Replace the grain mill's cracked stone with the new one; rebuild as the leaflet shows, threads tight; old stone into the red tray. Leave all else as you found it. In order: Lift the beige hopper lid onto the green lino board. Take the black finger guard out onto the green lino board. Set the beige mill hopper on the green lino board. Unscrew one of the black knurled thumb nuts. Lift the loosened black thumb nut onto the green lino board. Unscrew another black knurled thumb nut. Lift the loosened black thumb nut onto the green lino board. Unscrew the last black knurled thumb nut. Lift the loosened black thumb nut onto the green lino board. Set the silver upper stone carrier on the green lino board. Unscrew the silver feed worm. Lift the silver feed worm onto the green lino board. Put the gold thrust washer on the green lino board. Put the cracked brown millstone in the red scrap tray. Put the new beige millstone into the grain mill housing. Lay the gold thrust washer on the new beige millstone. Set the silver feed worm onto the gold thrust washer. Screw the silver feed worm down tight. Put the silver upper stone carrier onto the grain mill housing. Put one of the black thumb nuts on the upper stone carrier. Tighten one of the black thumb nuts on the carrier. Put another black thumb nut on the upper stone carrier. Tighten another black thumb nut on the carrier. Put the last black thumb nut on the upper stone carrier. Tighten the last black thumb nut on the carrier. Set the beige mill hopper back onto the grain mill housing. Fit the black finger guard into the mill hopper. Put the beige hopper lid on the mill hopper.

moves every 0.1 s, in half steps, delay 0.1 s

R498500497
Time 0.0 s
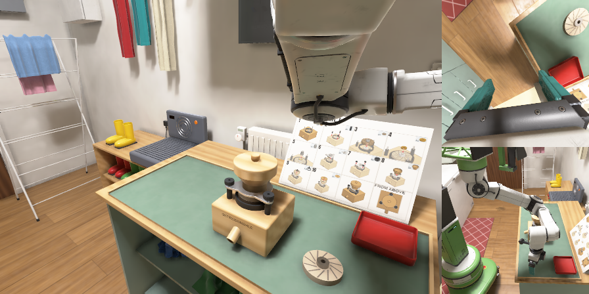C522 R607568313500600500451500587094e537516361

B499500502
B499501515
B501503532
B504506547
B505507558
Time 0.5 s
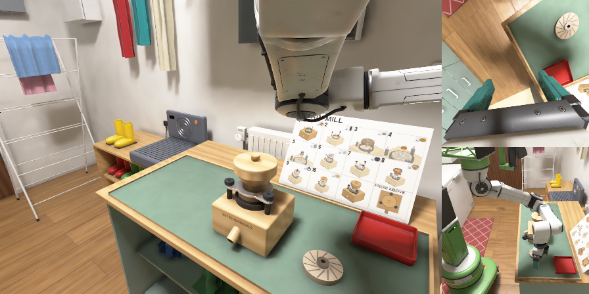C522 R600567329500600500444500583094e526516370

B505507565
B505508567
B505508565
R498500497 B505507560
B504505549
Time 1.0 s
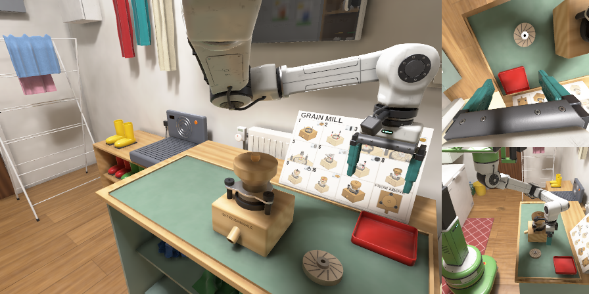C522 R575567371500600500425500567094e493516393

B502504535
B501502519
hold
hold
hold
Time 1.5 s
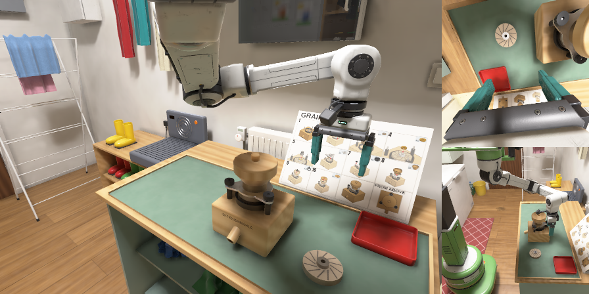C522 R566567381500600500421500562094e483516397

hold
hold
R496500498 B500500500
R496498498
R498498497e517508502
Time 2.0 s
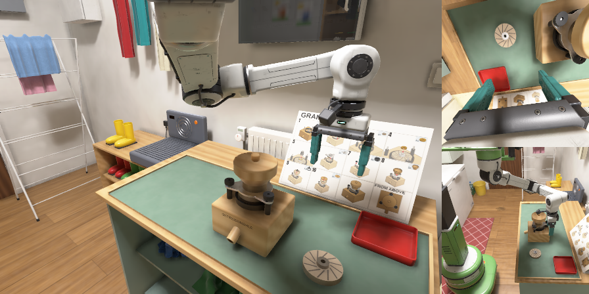C522 R565567381500600500421500561094e482516398

Re521514504
Re522518506
Re522520509
Re522522509
Re522524509
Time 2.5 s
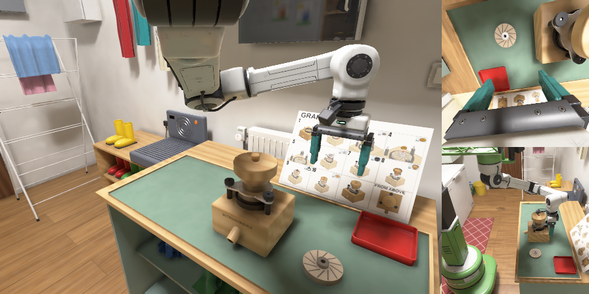C522 R565567381500600500421500561094e484520399

Re522524509
Re522526509
Re522526506
Re520524507
Re519520506
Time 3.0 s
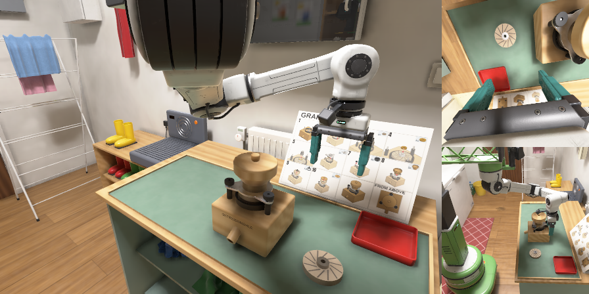C522 R565567381500600500421500561094e486526402

Re518518504
R499500496
R499502496e513512500
hold
hold
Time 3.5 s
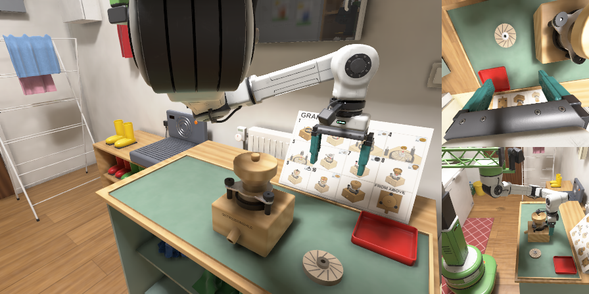C522 R565568381500600500421500561094e487528403

hold
hold
R483492500500500500460e492486506
R460480507500500500460e468458514
R426464515500500500460e429426518
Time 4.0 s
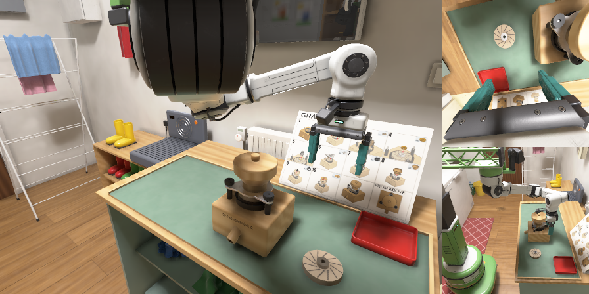C522 R562566382500600500421500562094e483523404

R398452521e398410511
R379444526500500500460e378426494
R374444525499500498467
R370448527
R372456526498500501500e392512449
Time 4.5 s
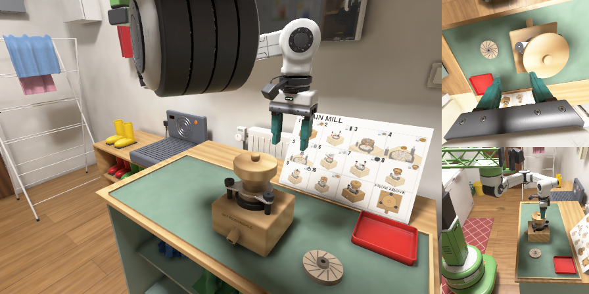C522 R532553389501600501421500562050e448506400

R394476522e422526453
R424498515e450508467
R458508507e480500487
R481506502e509502506
R497504500
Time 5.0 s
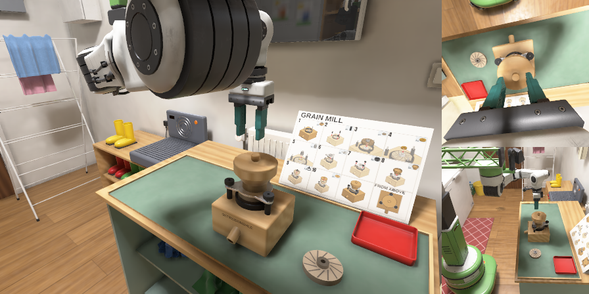C522 R515551393500600500421500562044e430507389

R499504498
hold
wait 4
R499498496
hold
hold
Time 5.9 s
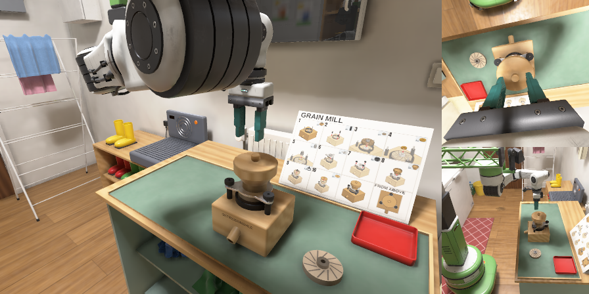C522 R515551393500600500421500562044e430507389

hold
R505516504
R512534509e535512524
R521558514499502498500e539514526
R523568518e543516528
R517560512
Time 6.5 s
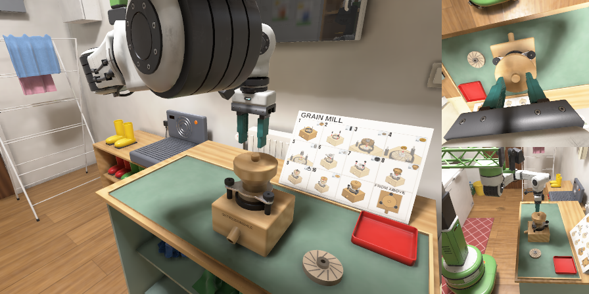C522 R518560395500600500422500562044e433508391

R505538504
R499520498
R499510498502500499472
hold
hold
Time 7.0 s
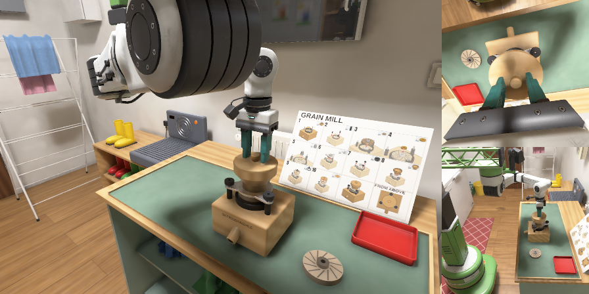C522 R520568397500600500422500562044e433511390

hold
hold
hold
hold
hold
R498476497500500500490
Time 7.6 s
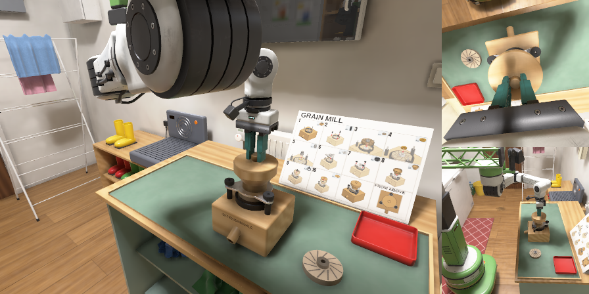C522 R520568397500600500422500562023e433511390

R493454500
R470452510
R440466523e477502482
R409490536
R389516546
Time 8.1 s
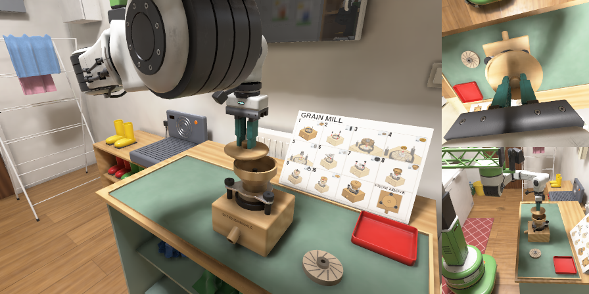C522 R509559401500600500422500563023e424508383

R382534549
R382544546e463520450
R386552545e476520461
R388560544e488528471
R394568542e498536481
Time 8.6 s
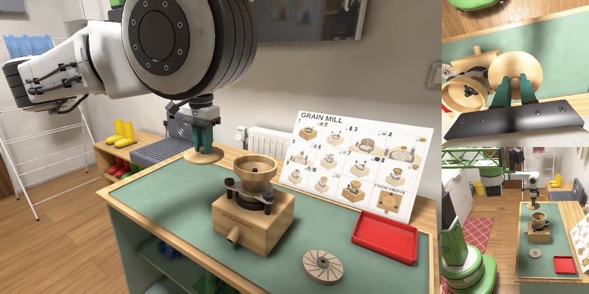C522 R479572414500600500422501562023e408513362

R400576540e507550490
R408588537
R418598534
R430606530
R444612522
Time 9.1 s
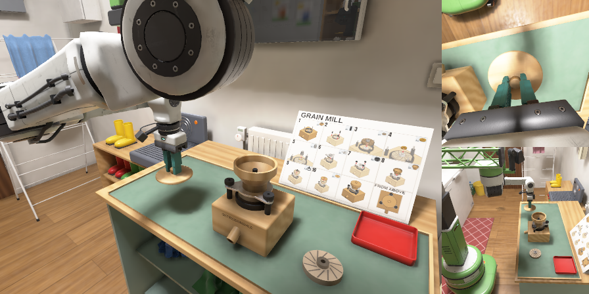C522 R456595425501600499422501562023e406525352

R462610513e540554533
R480598507e542548539
R494572502e540540540
R502548499e536532538
R502528499
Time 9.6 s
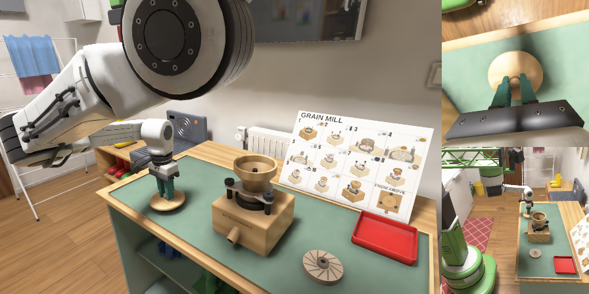C522 R450618427500600500422500562023e410534352

R502518499
R500508497
hold
hold
R500500497
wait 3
R500500497
hold
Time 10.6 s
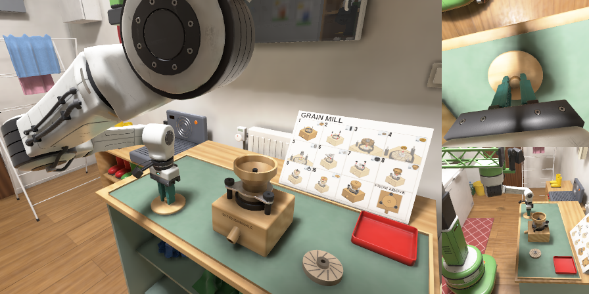C522 R451620427500600500422500563023e411535352

hold
hold
R498500497500500500521
hold
hold
R499500498
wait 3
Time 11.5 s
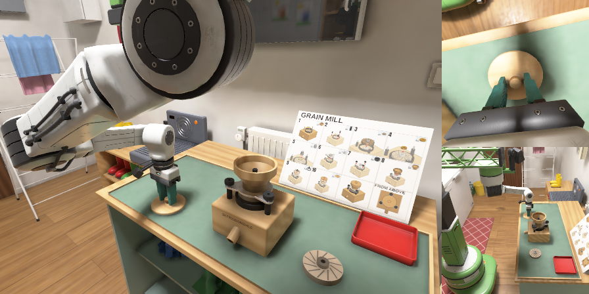C522 R451620426500600500422500563044e411535352

hold
R499494498
R497476500
R502450499500500500489
R520420490
